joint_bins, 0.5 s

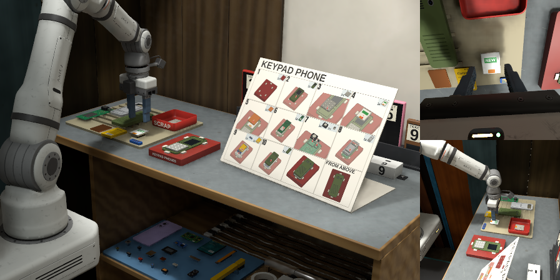R joints -17 22 103 0 55 18, 547 152 69, 0 0 -100, -1 -100 0, 50. Torso joints 345. Camera -701 -1145 665, 72 59 -35, 64 -77 1

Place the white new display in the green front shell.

128 130 133 128 120 128 116 128
